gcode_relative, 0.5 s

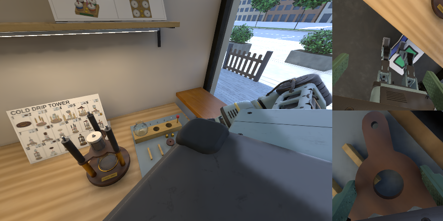R 236 -537 36, 26 -21 -94, -84 -53 -12, 91. L 328 159 468, 0 0 -100, 0 -100 0, 110. Base. Head -50 38. Camera 96 -66 634, 51 -60 -62, -77 -64 0

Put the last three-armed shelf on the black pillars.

T1 G91 G1 X1.4 Y1.0 Z31.2 A-3.1 B5.5 C0.1 S81.6
